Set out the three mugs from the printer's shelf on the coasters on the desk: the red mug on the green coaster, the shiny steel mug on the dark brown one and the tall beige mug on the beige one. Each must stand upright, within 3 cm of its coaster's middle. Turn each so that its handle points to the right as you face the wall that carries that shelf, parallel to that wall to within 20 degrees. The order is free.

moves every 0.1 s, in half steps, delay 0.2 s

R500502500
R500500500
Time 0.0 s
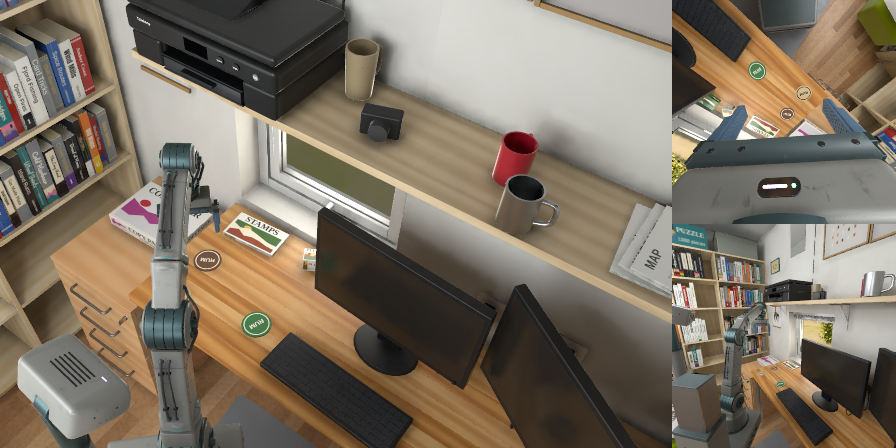C548 R432789501500600501402500481110e433773423

R500492500e500492500
R500484500e500480500
R500474500e500470500
R500466500e500462500
R500456500e500458503
R500448500e499458507
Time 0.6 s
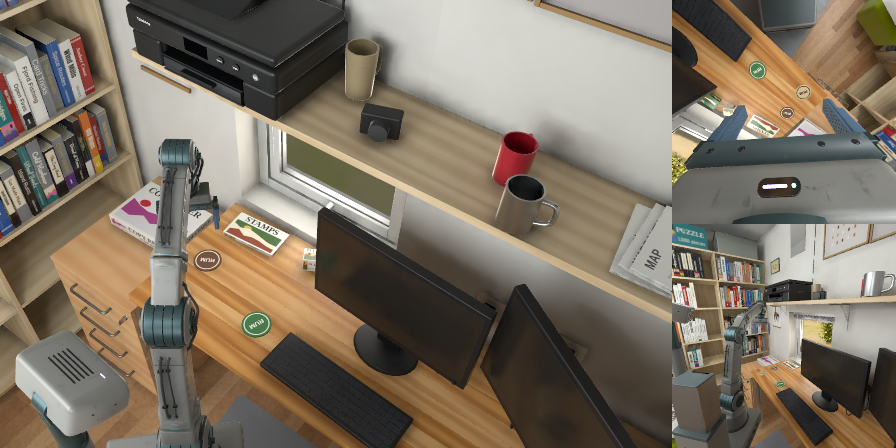C548 R432785501500600501402500481110e433770423

R500448500e500458508
R500456500e500456503
R501460499e500456500
R500460500e500458500
R500458500e500458503
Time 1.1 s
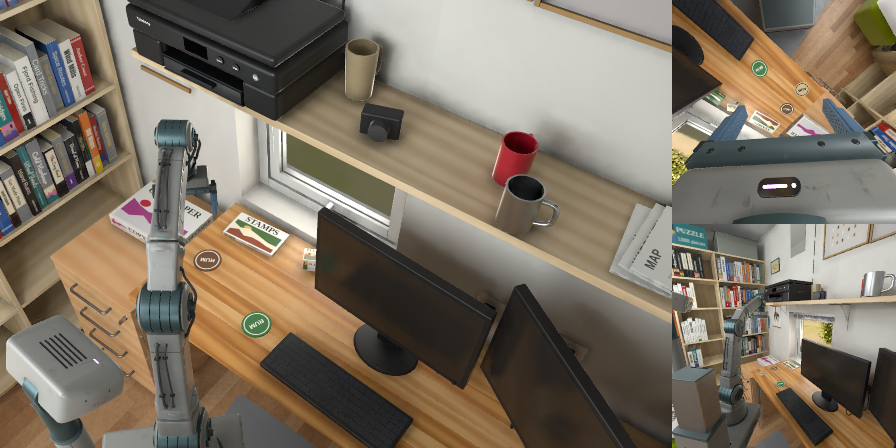C548 R432771501500600501402500481110e433756424

R500460500e500458500
R500460500e499458501
R500460500e500458500
R500458500e500458503
R500460500e501458501
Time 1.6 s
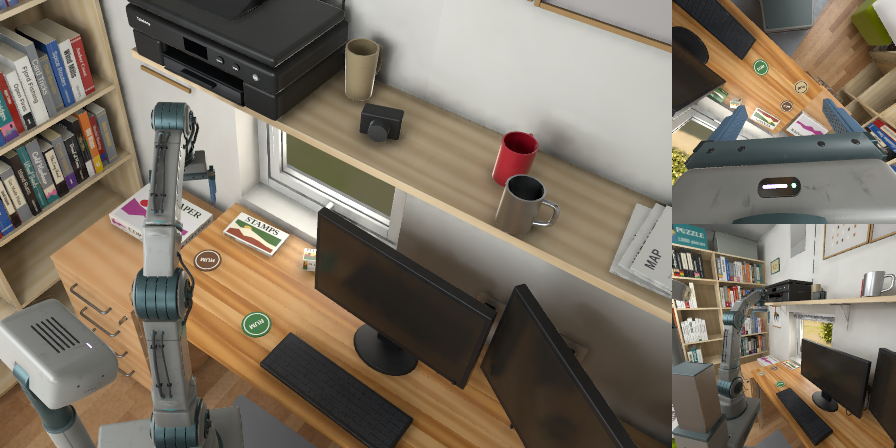C548 R432761501500600501402500481110e433747424

R500462500e500458500
R500460500e500458500
R500460500e500456500
R500460500e500456500
R500460500e500456500
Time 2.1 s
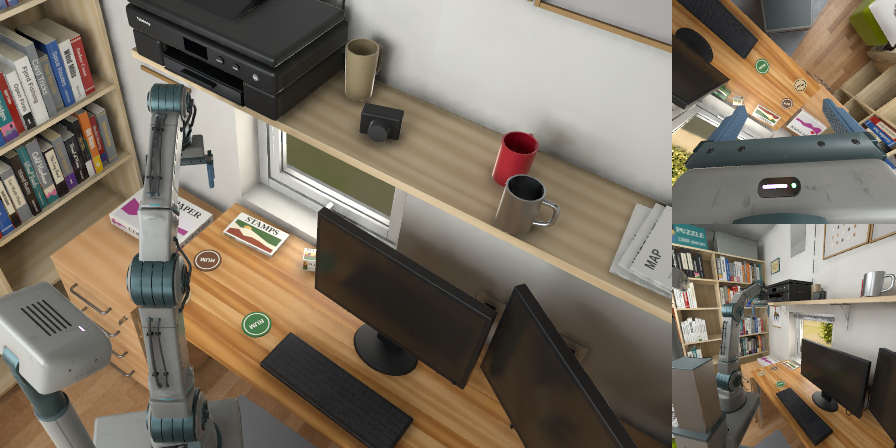C548 R432750501500600501402500481110e433736425

R500456500e500456503
R500458500e499456501
R500460500e500456500
R500458500e500456500
R501456499e500456503
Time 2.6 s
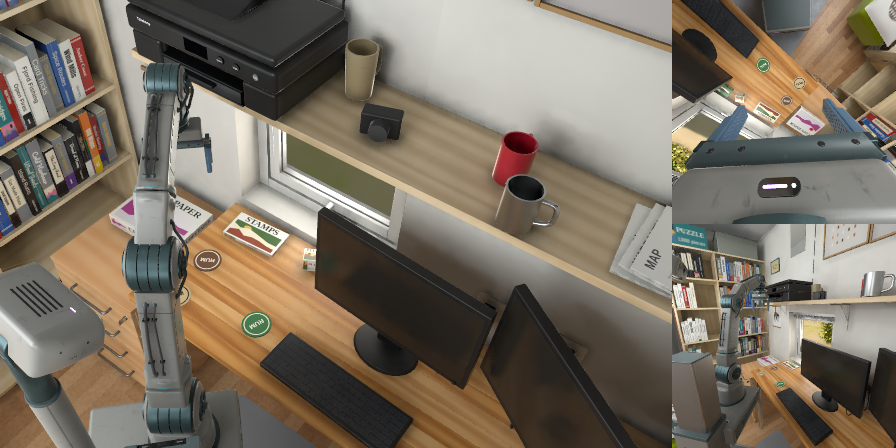C548 R432739501500600501402500481110e433725425

R500458500e499458501
R500464500e500458500
R500470500e501456496
R501478499e501462493
R500488500e500476497
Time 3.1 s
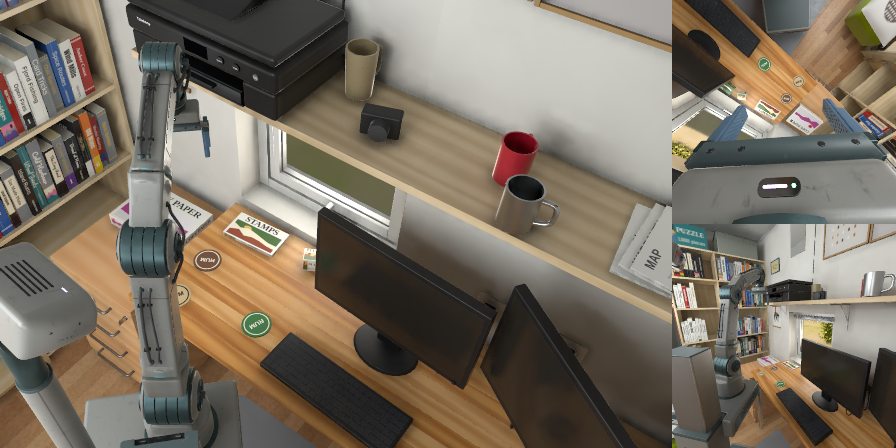C548 R431727501500600500402500481110e433711424

R500496500
hold
hold
hold
hold
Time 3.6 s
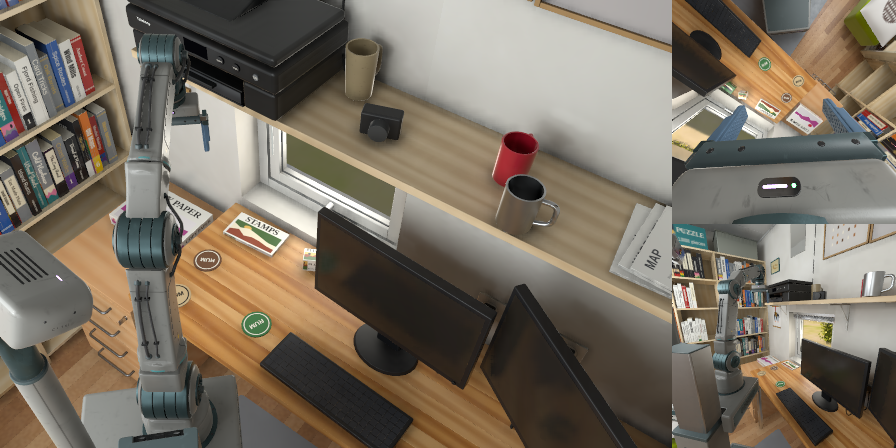C548 R432724501500600501402500481110e433708423

R534508498504496490500
R572516497507492480500
R606518493508490470500
R621516490507488466500
R630512487502486462500
R635506484499486459500
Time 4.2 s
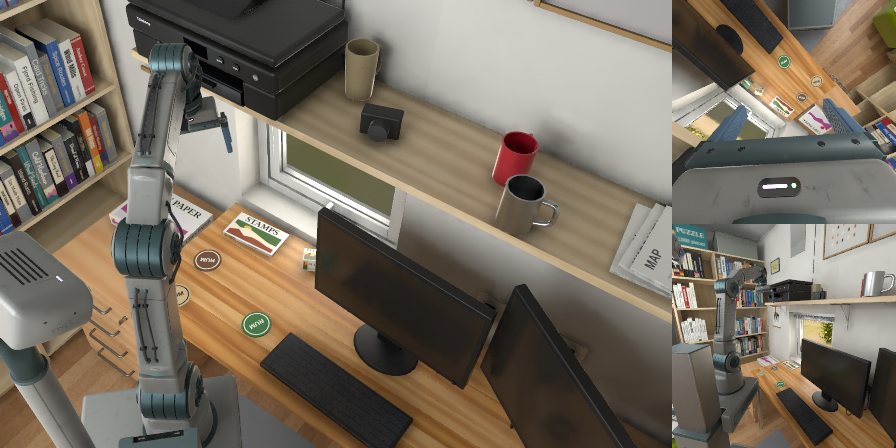C548 R451727500518598506405519475110e434707416

R638498481495488458500
R638494478491488459500
R636490477486488458500
R637488475485488460500
R636486471482486460500
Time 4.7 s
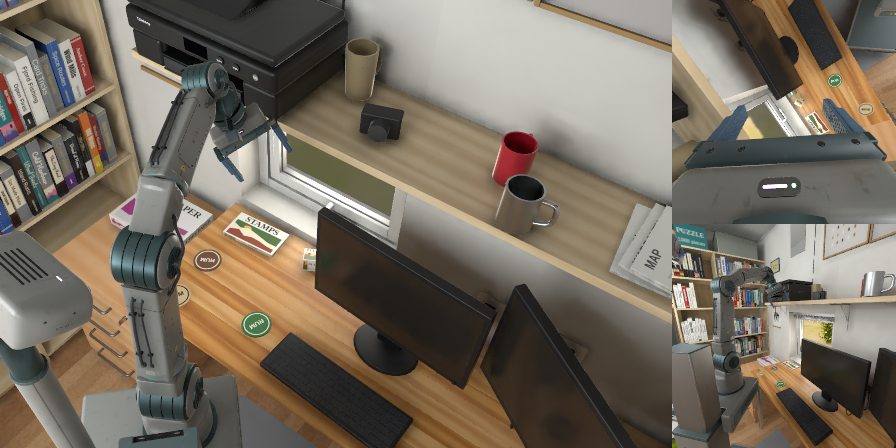C548 R485726495551586504421549462110e436706412

R636486468482486460500
R634486467479486460500
R633488466478486462500
R631492464477484463500
R630492463477482463500
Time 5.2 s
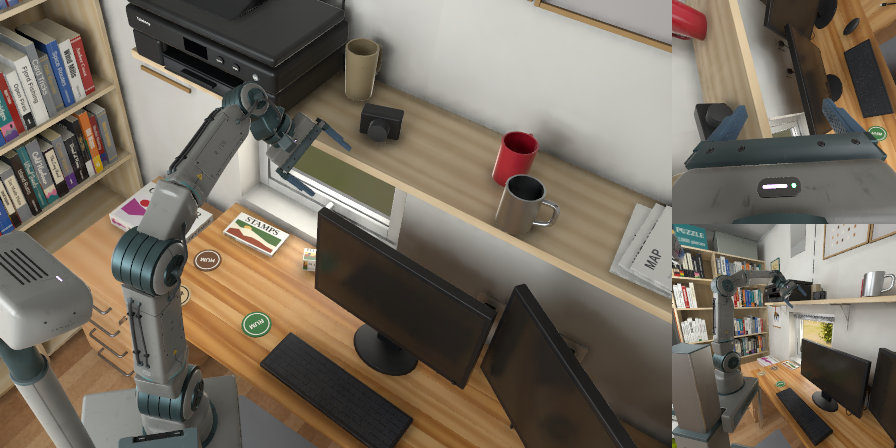C548 R517723488575567500444563446110e437706410

R628490459475480462500
R625490456475478462500
R623490452474476463500
R619490448475472465500
R609490447476468467500
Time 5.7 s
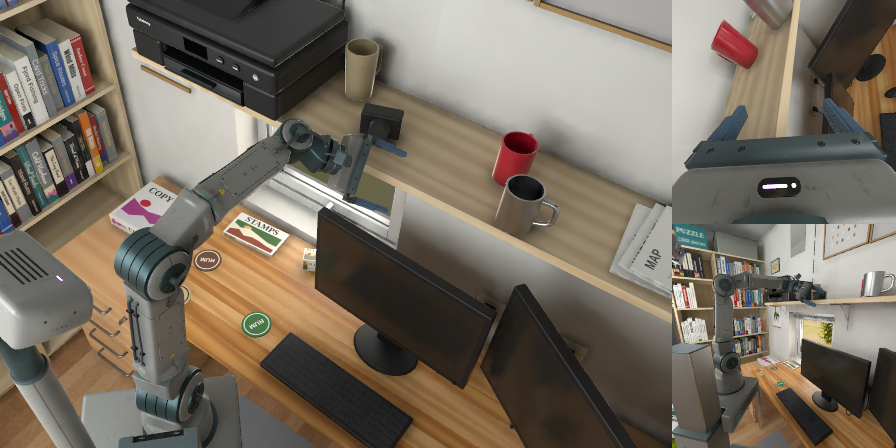C548 R549720478592539502476561425110e439706408

R595488448479466470500
R578486449480464474500
R562486451480462477500
R548484449480462480500
R538482448480464480500
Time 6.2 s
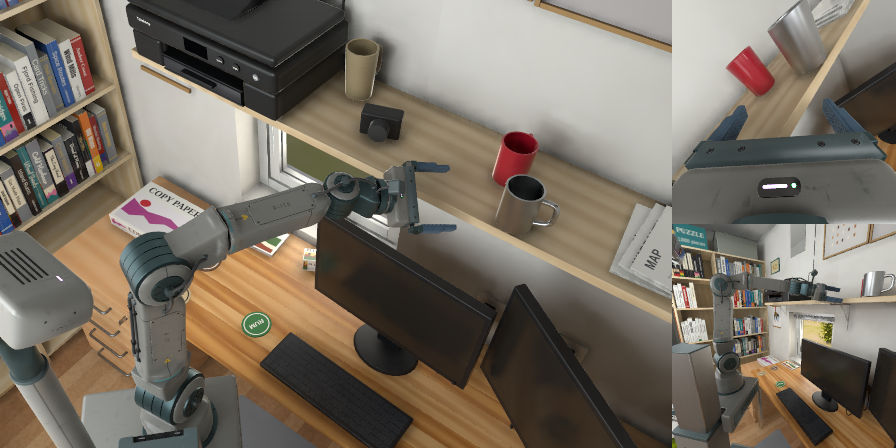C548 R574717464596517524514546412110e441706406

R528478447478466483500
R518478447474468484500
R508476446469474486500
R500474449468480485500
R495474458471488487500
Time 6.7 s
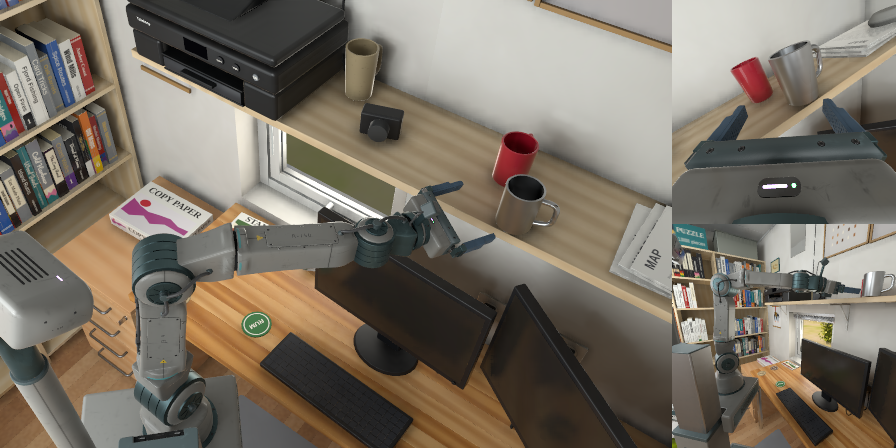C548 R582711450586511549546522414110e444707405

R492478466475494489500
R495488479485498492500
hold
R501502501
hold
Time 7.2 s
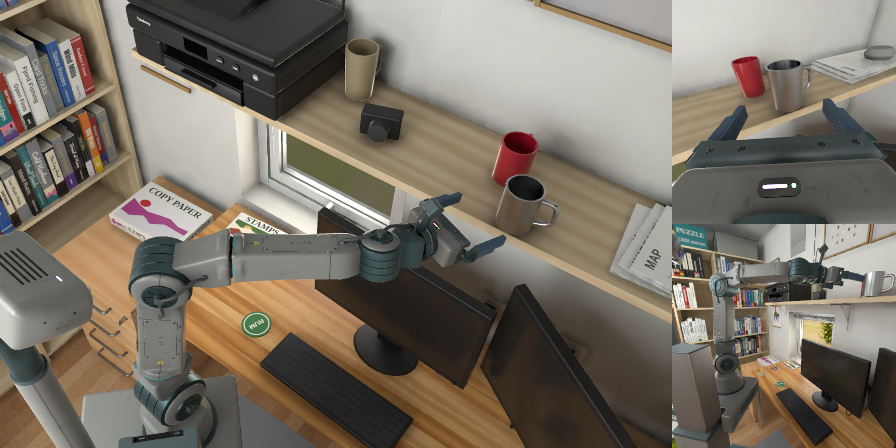C548 R581706441583514553554500416110e444707404

R503500503
R519496509
R539492519
R558494531
R564500536
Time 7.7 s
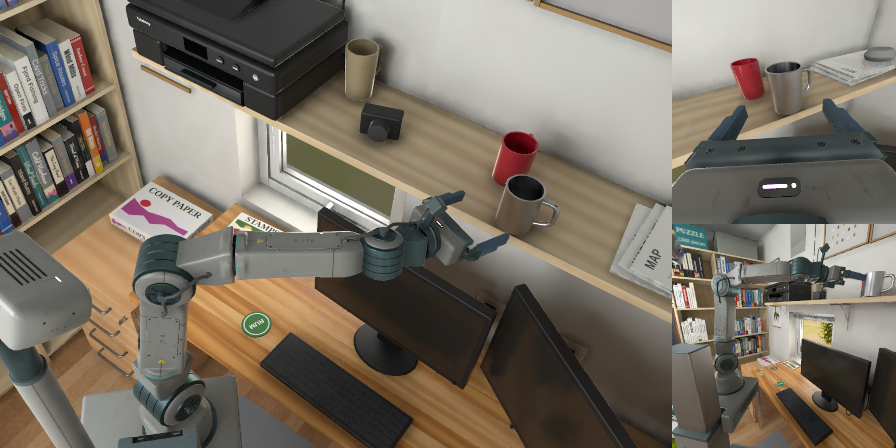C548 R583705443583514553554500416110e446707406

R559506534
R551510533
R544510529
R537508525
R528506520
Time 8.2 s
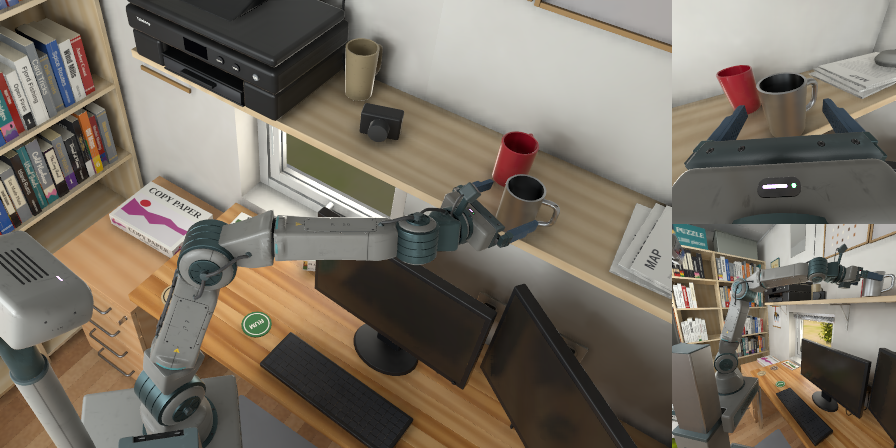C548 R599706452583514553554500416110e463712420

R522504514
R512504508
hold
R500502500
hold
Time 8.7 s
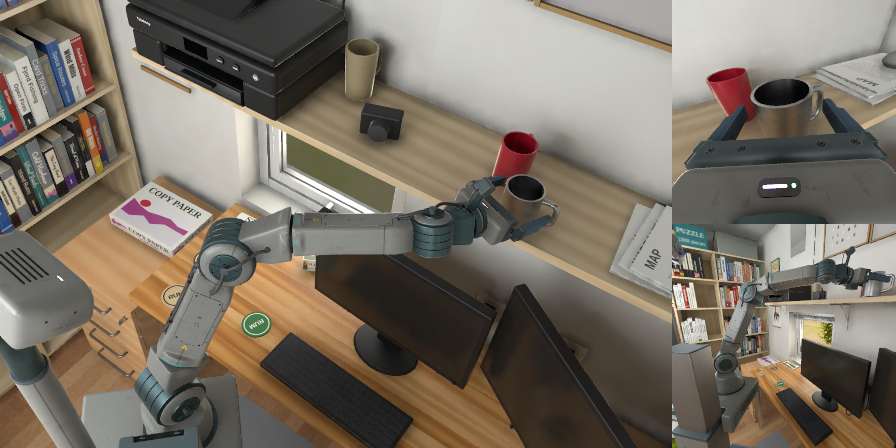C548 R604707455583514553554500416110e468715423

R500504500500500500460
R500504500500500500460
R497502500500500500460
R500502500500500500460
R500500500500500500490
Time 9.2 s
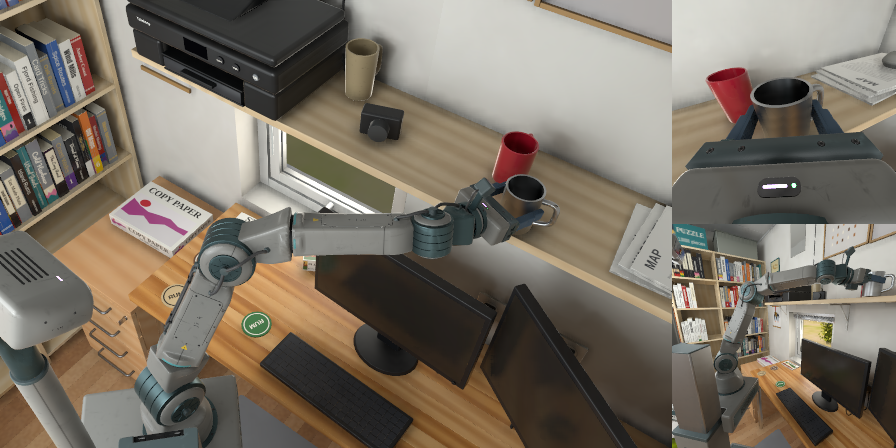C548 R604707455583514553554500416072e468715423

R500492500500500500490
R500484500500500500490
R499474499
R499472499
R497480500
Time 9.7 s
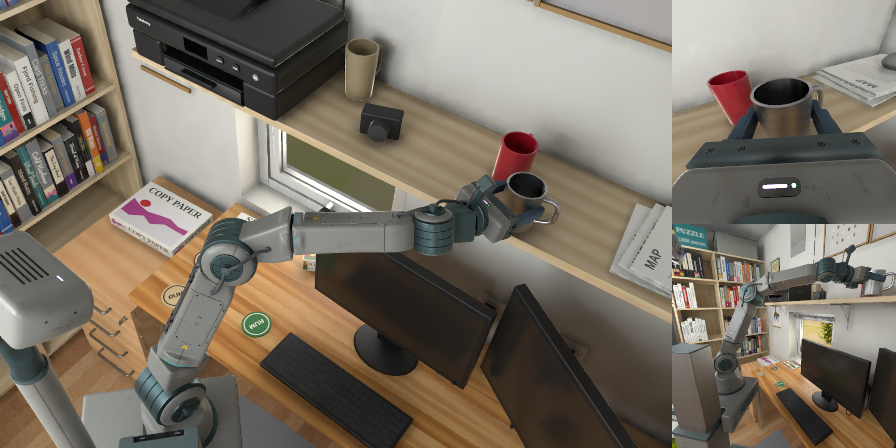C548 R604705455583514553554500416072e469715423

R499492501500500497500
hold
R499500499
hold
hold
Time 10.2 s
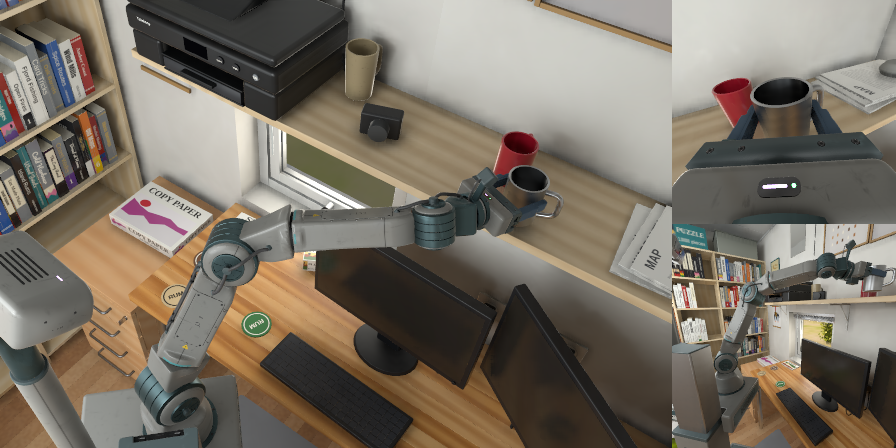C548 R604701456583514553554500416072e470716424

hold
R487498470500504500500
R472496438500512500500
R457502408500520500500
R452516401500526500500
R459546423501530501500
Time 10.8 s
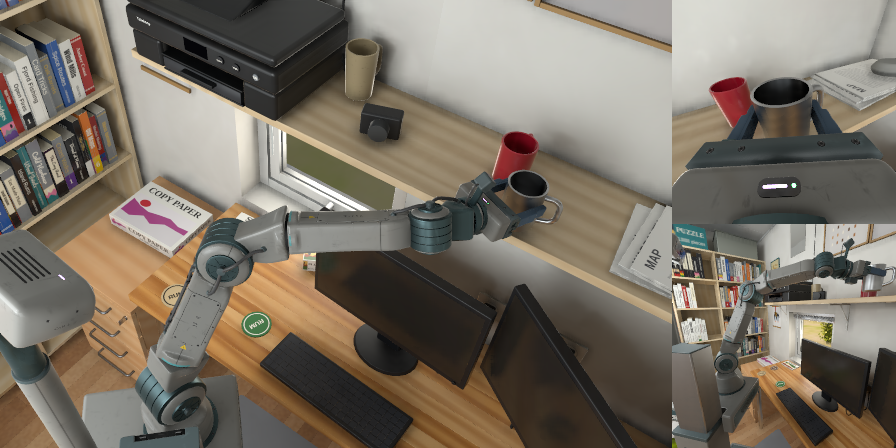C548 R601700447586514549549500413072e462712419

R465570452501534501500
R467582483499534501500
R465578501499532501500
R462576512500532500500
R457578521500532500500
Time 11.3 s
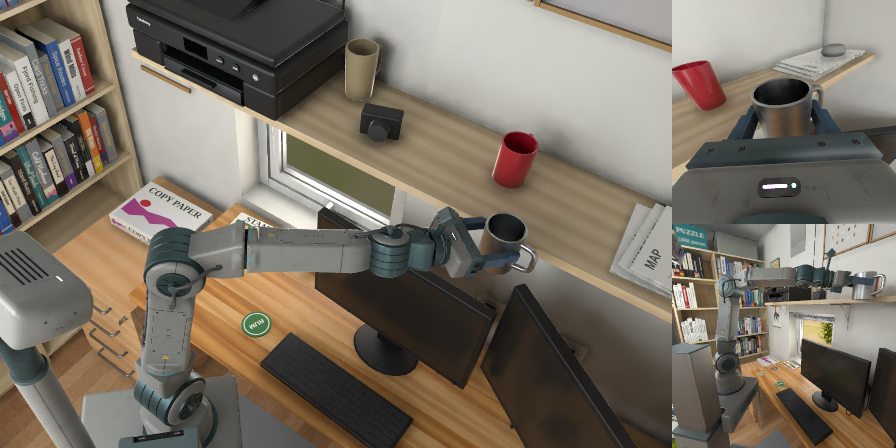C548 R591712433596514526526500403072e447707409

R447580533499530501500
R437584543499530501500
R429584555500526500500
R424584567500520500500
R422582572500514500500
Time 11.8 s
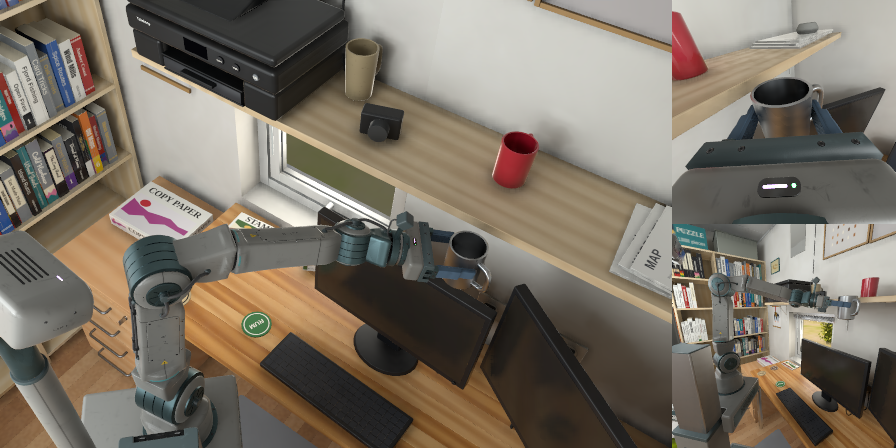C548 R579731439599514498498500400072e442706404

R419578572500510500500
R419576575500506500500
R419576575499504501500
R419574578
R418574580500498500500
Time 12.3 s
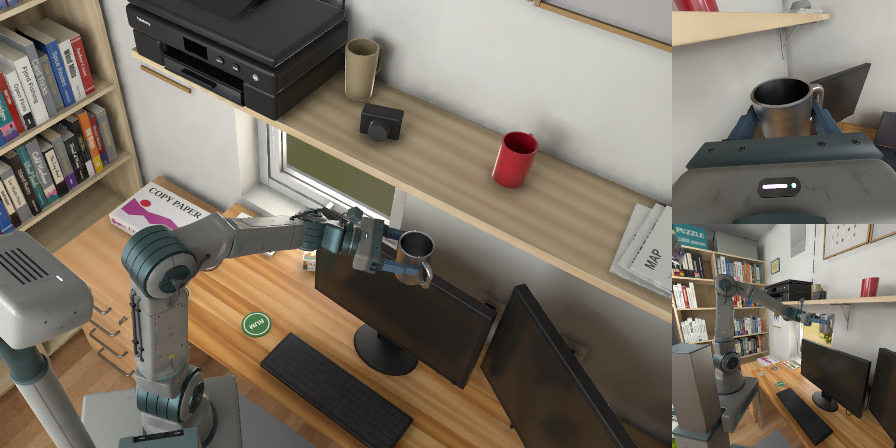C548 R558751457598513486486501401072e441707411

R417572578500496500500
R416572575500496500500
R416572575500494500500
R415572577500492500500
R415570577500492500500
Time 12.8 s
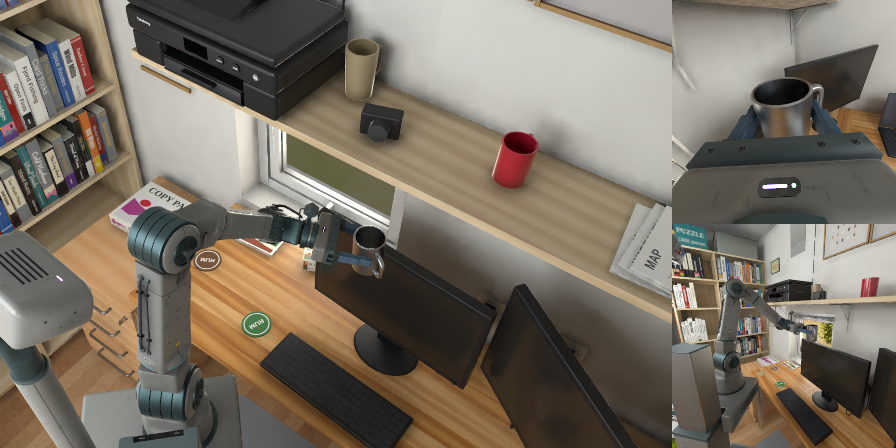C548 R537770477598514488487500401072e440709425

R414568576500490500500
R414570576500490500500
R414570576500490500500
R416572575500488500500
R416572575500488500500
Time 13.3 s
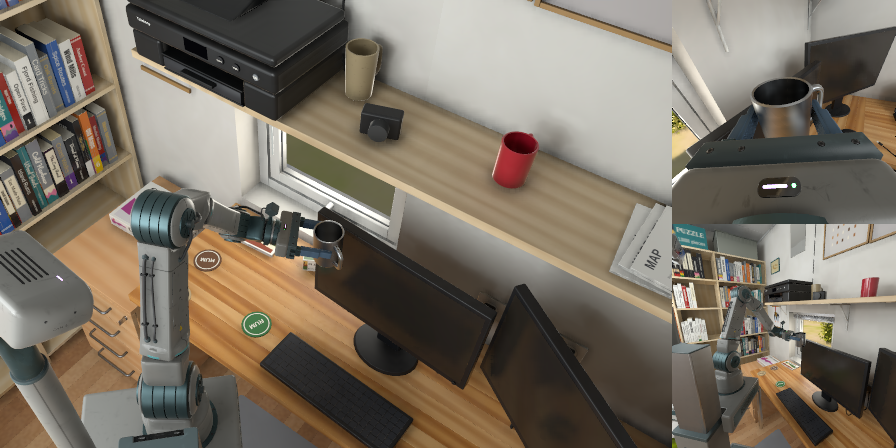C548 R512790498599514496496500400072e434717447

R416572575500488500500
R415572577499488499500
R416574575499486499500
R418574574500486500500
R416574573500486500500
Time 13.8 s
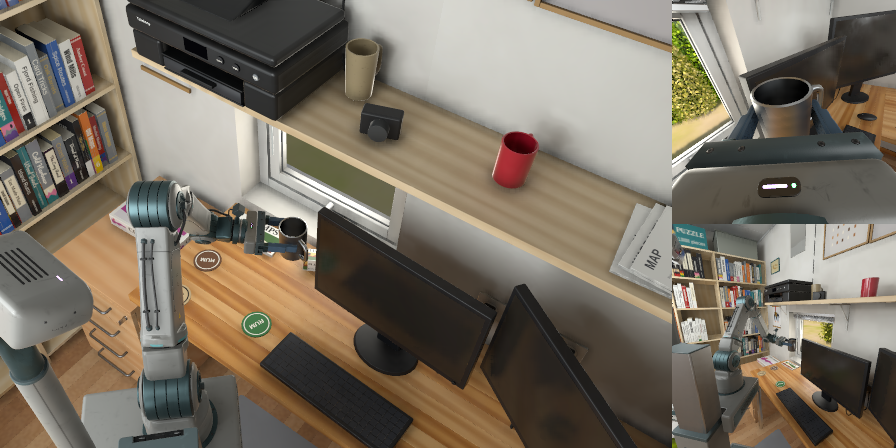C548 R490808518599514506506500400072e424730465

R415574574500486500500
R415578574500486500500
R416578573500486500500
R416578570500484500500
R416578570500484500500
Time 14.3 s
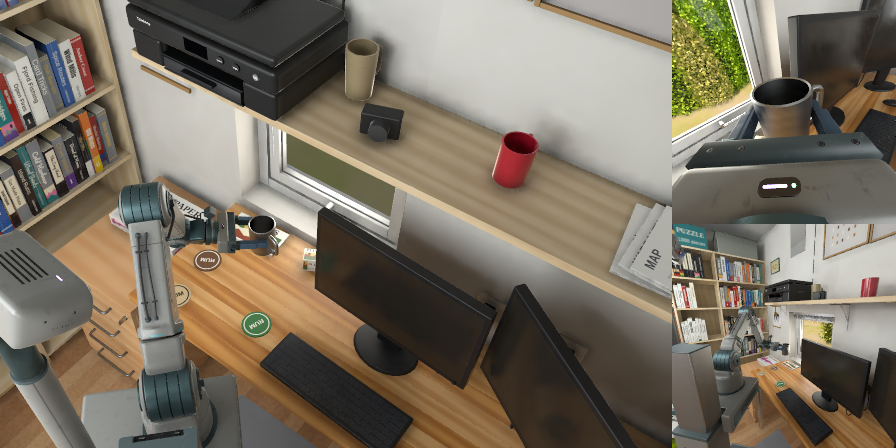C548 R469828537597514518518500402072e413749479

R417580568500484500500
R416584570500484500500
R416584567500482500500
R417584566500482500500
R423584560500484500500
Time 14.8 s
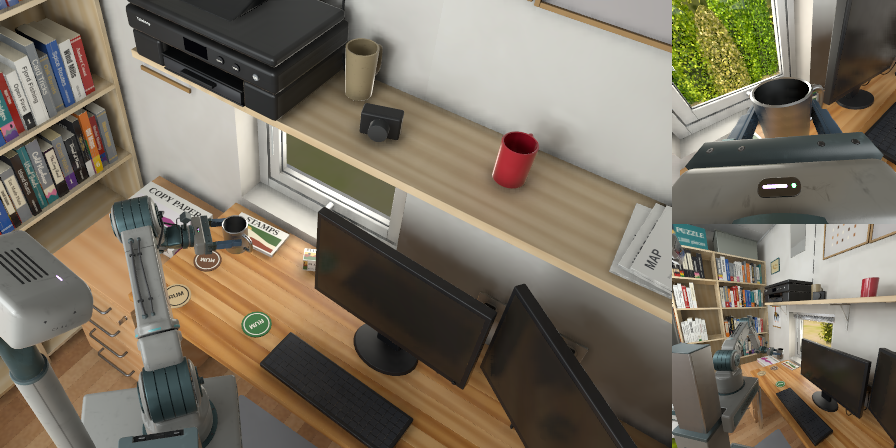C548 R449847553595514529530500404072e404767486

R427584555500484500500
R435578549500484500500
R443574540500486500500e486588501
R455568532500488500500
R466566526500490500500
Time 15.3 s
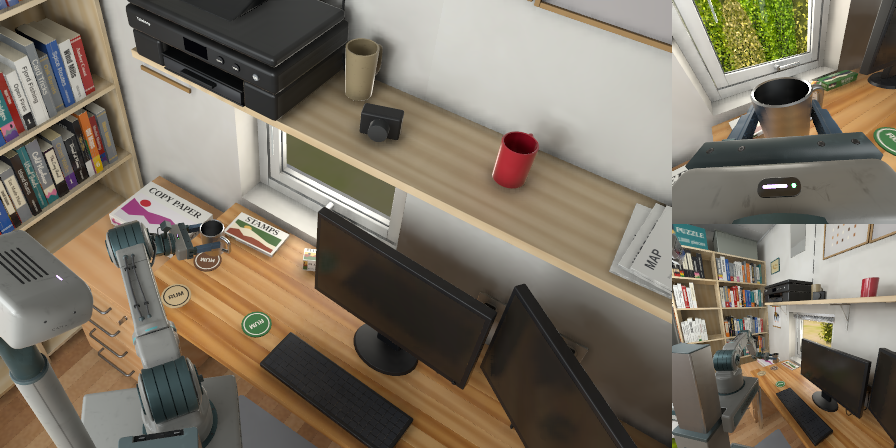C548 R429868568590514542542500409072e396793489

R478558518
R488552508
R497542503
R501532499
R503518500
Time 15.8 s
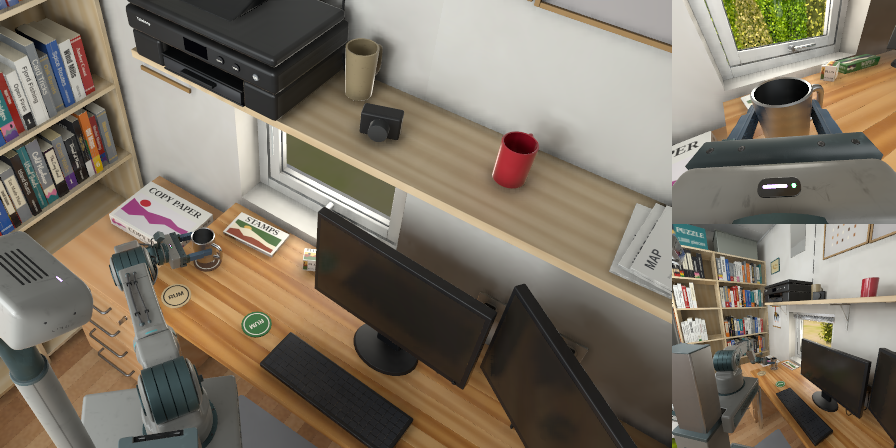C548 R421884574587514547548500412072e394814488

hold
hold
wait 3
R500504500
hold
hold
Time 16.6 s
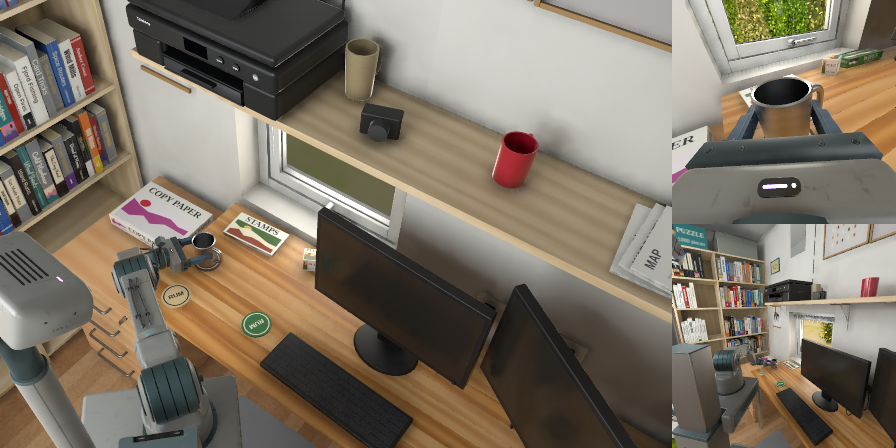C548 R421888574587514548548500412072e394818488

R500504500500500500538
hold
hold
hold
hold
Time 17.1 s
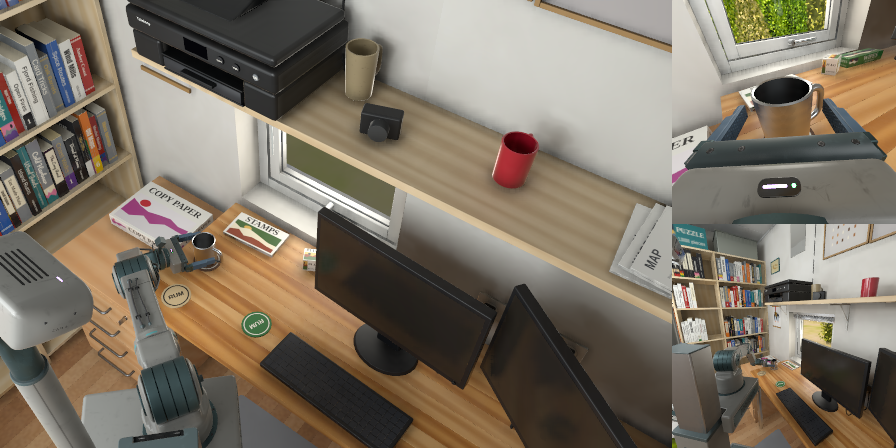C548 R421889574587514548548500412110e394819488

hold
R469498483
R440490465
R419478444501504501500
R425462431507512504500e460450485
R459438417515528508500
R499414411522544512500
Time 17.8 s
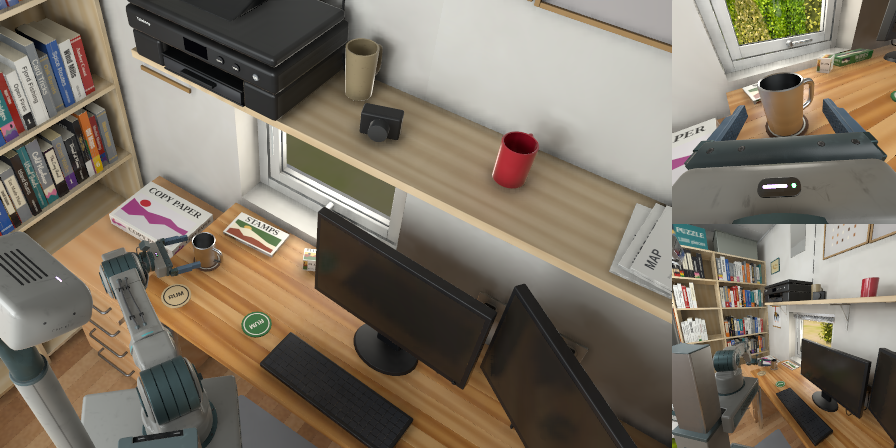C548 R407884563588514545545503411110e386812484

R529404411528554514500
R545402414531556514500
R551406416529556513500
R554406419528558514500
R555410423528558514500
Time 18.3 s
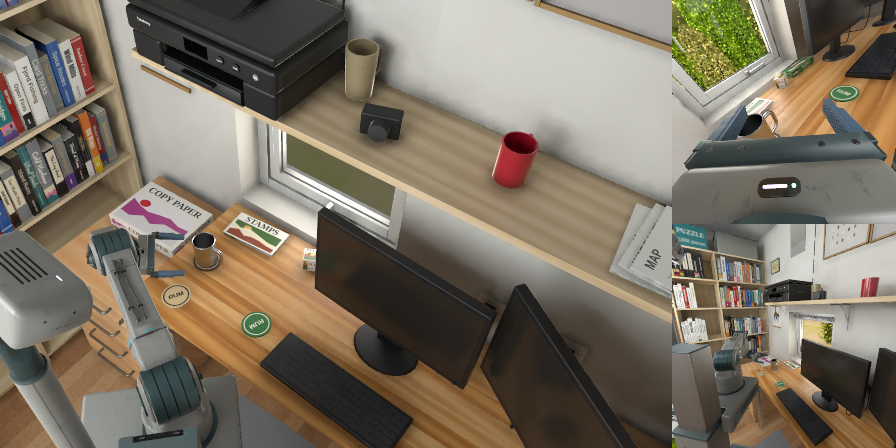C548 R411863543598518513508525403110e387792485

R554412428529558513500e566396495
R553416429529556513500
R551418431529556513500
R550420432531558514500
R547422435531558514500
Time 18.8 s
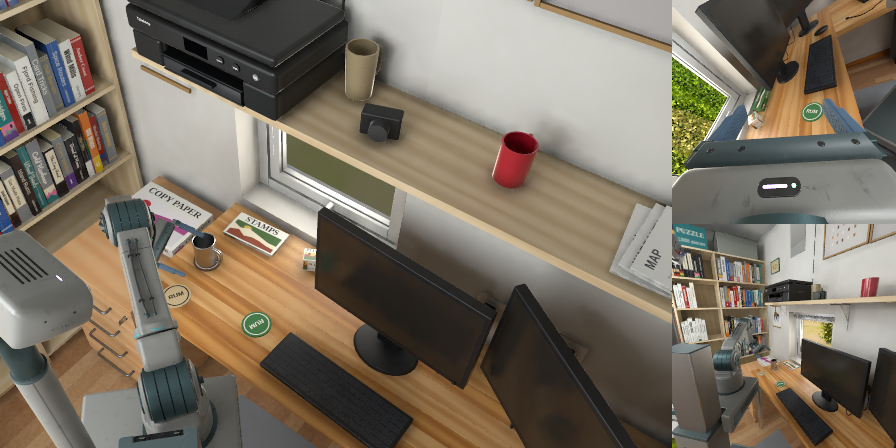C548 R424840524591532473460546420110e401765484

R546426439531556514500
R545428441528556514500
R545430444529556515500
R544432445529556515500
R541434448529554515500
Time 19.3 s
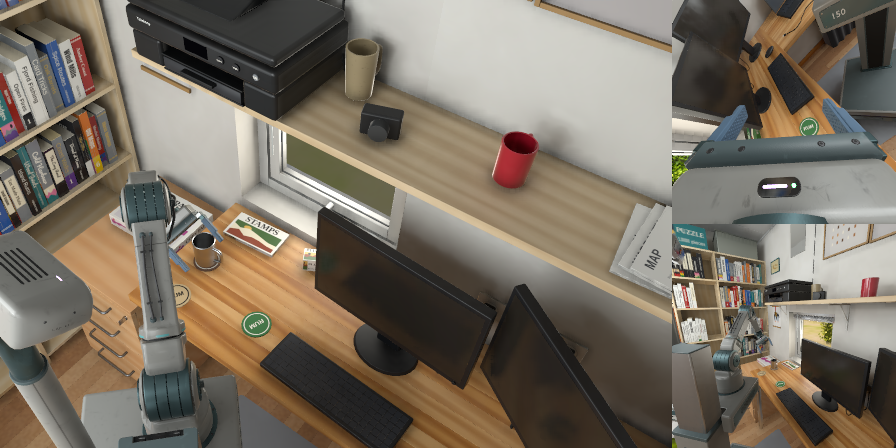C548 R436820508564553445424554463110e417740474

R538436451529554515500
R539438454529554515500
R540438458529554515500
R540440461528552517500
R539440462528552517500
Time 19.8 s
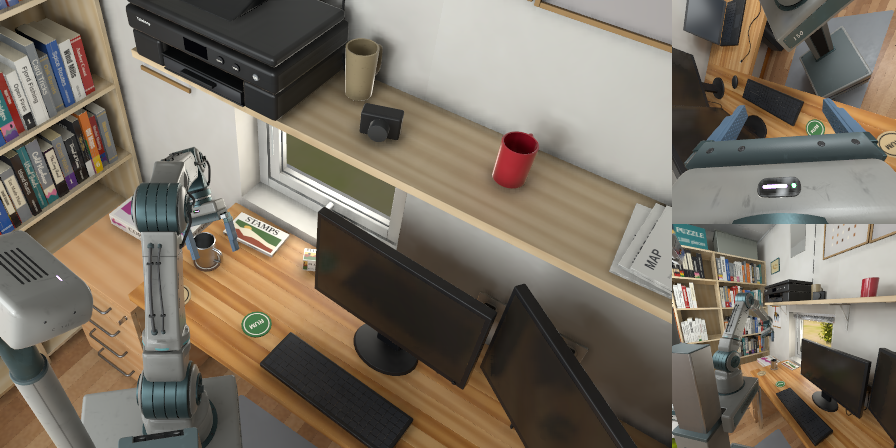C548 R446803496527575440412545517110e432721454

R539440465529552518500
R541440469529552518500
R544442472528552520500
R545442473528552520500
R547440478528552520500
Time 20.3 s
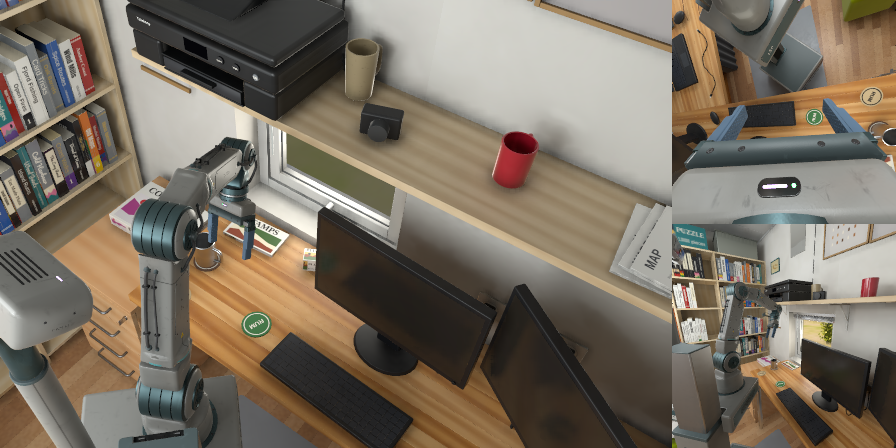C548 R458785486485591462430517569110e440710428

R548438479528552520500
R551440482527550521500
R556440483527550521500
R559438485528552523500
R561438485529552521500
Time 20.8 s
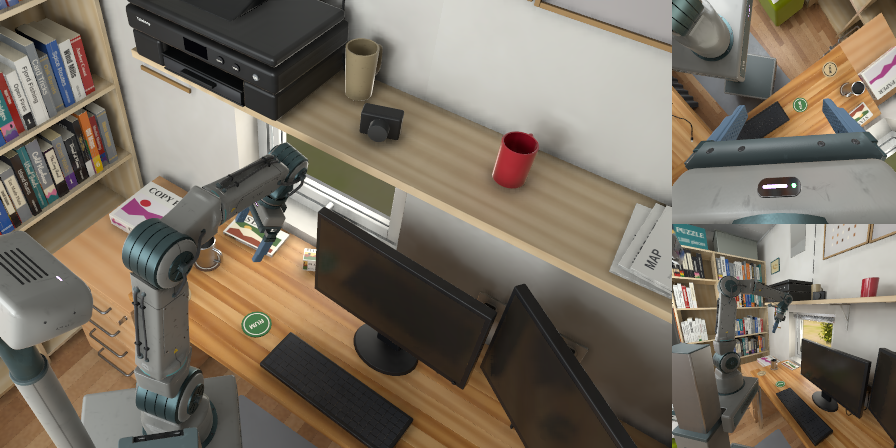C548 R471769481458591499468487594110e441707413

R564438485528550523500
R566438486527550521500
R572438489528550523500
R574436489528550523500
R580438488527550524500
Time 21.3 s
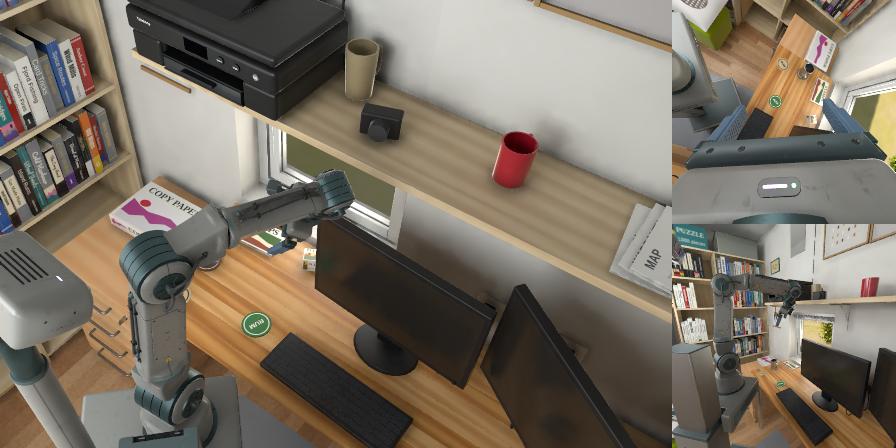C548 R488752477451576542517461591110e441706406

R583438488527550524500
R587438489527550524500
R591438488527552524500
R597440488527552527500
R601440489527550527500
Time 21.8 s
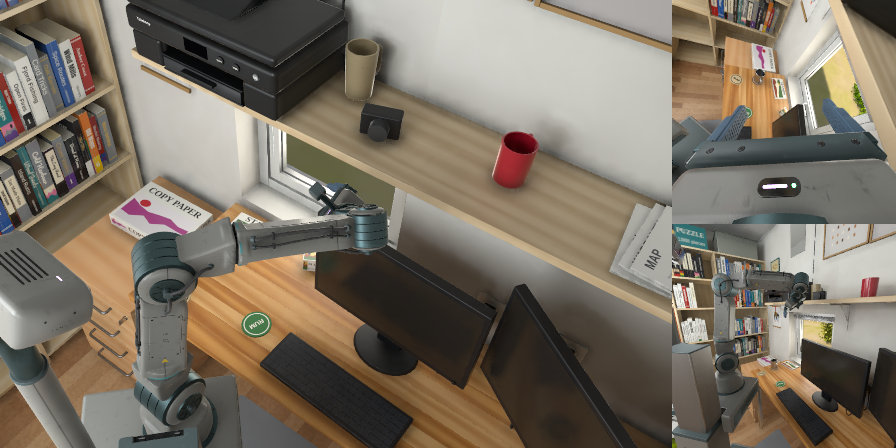C548 R508737474462555575558451565110e444707406

R608442490525550525500
R616444491525552525500
R623448492524552527500
R629452494524552527500
R634456497524552527500
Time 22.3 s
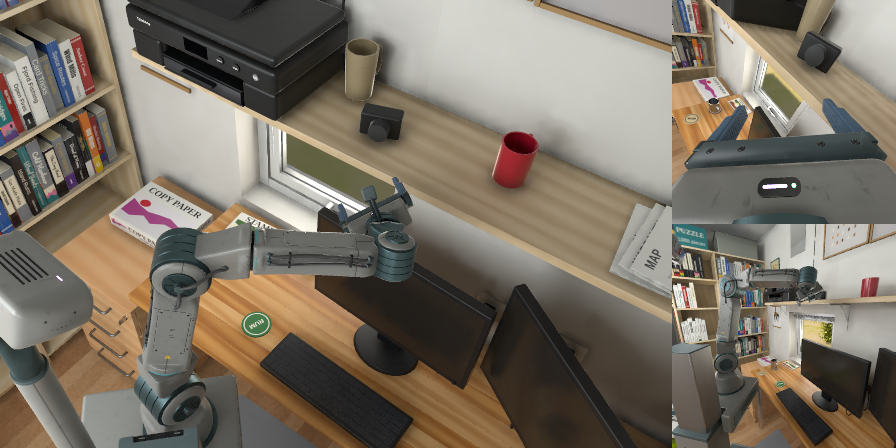C548 R539720470496527596591461515110e453708411

R636458495523552526500
R633462495521548524500
R629468497520546523500
R616476499518542522500
R602480497517538517500
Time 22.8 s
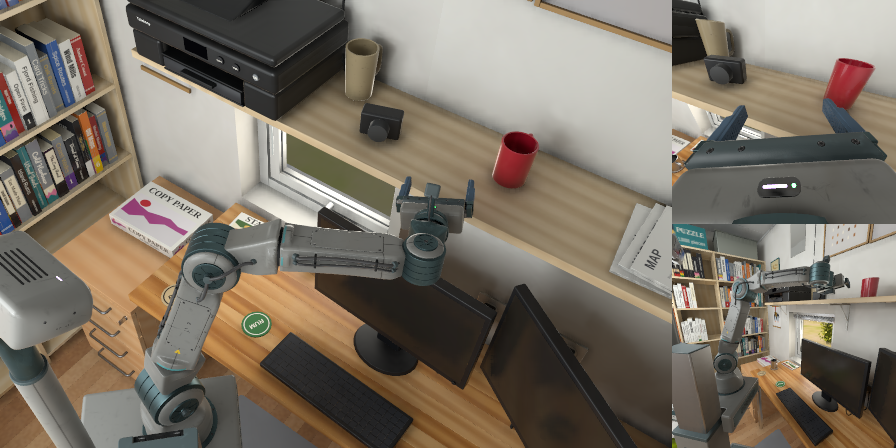C548 R570710469530513595594481473110e463712417

R583484497514532515500
R568488499512526511500
R540496501507516507500
hold
hold
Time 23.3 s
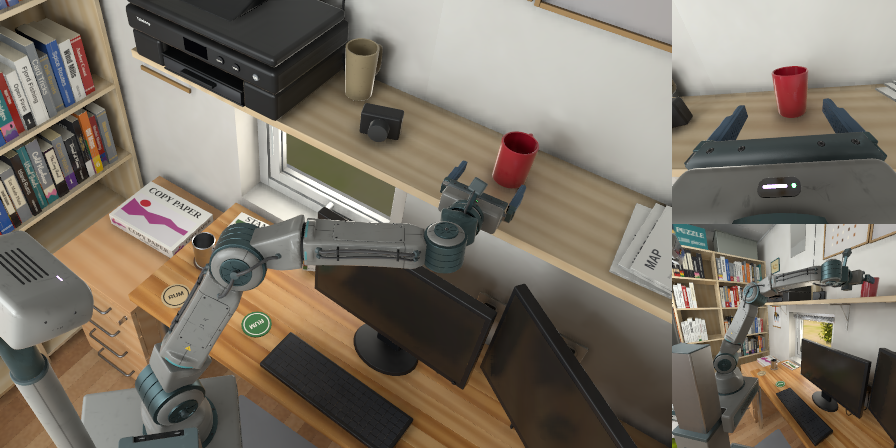C548 R592705468554507584584500446110e473717422

hold
hold
hold
R514498518499502499500
R529496537499506499500
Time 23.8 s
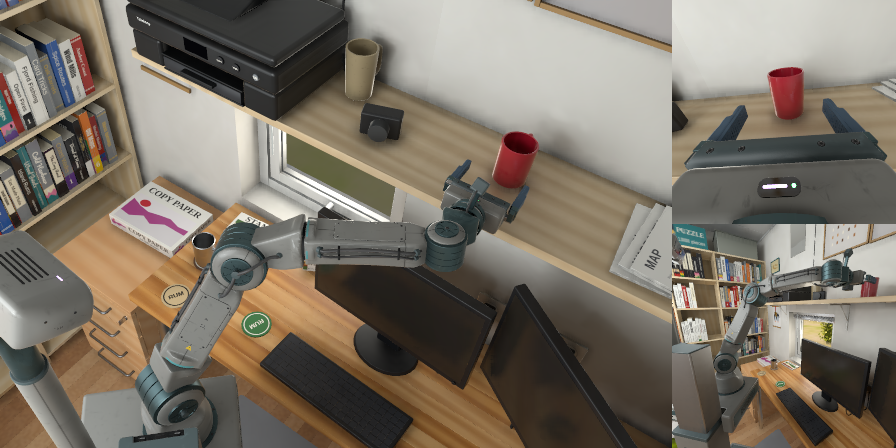C548 R593705468555507583583500445110e474717423

R541500556
R543502560500504500500
R541504556
R537506552
R531506544
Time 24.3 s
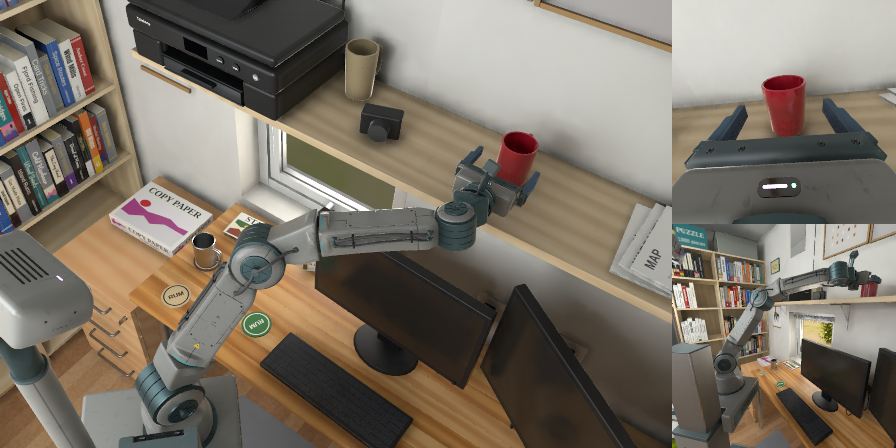C548 R602704480558507581582499442110e483724429

R526506537
R517504529
R513504522
R508502512
hold
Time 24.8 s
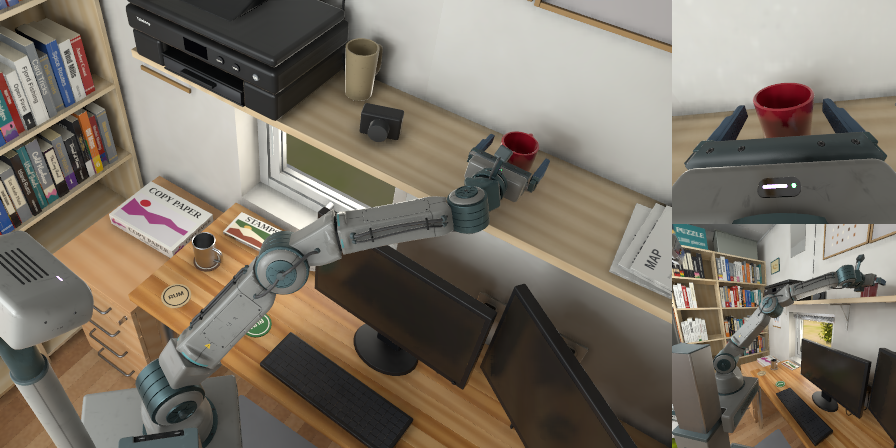C548 R608705489558507581582500442110e491731431

hold
hold
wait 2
R499502499500500500460
R499502499500500500460
R499502499500500500460
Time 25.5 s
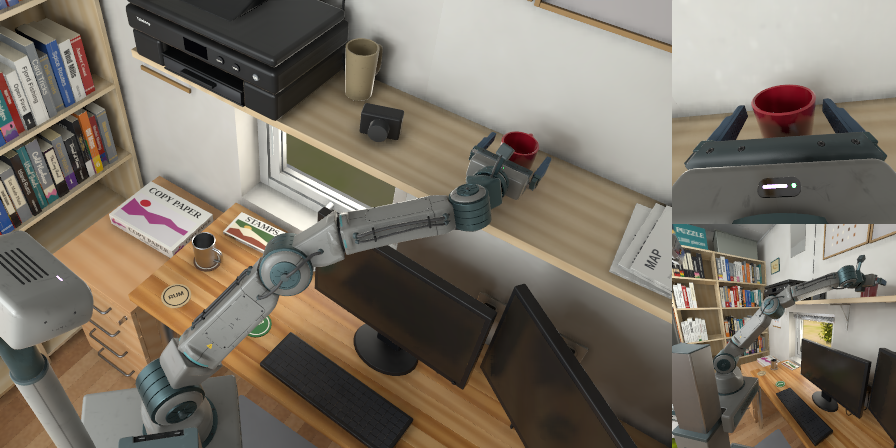C548 R609705490558507581582500442110e493733432

R499502501500500500460
R499502501500500500490
R499502501500500500490
R500498500500500500490
R500490500
R500478500
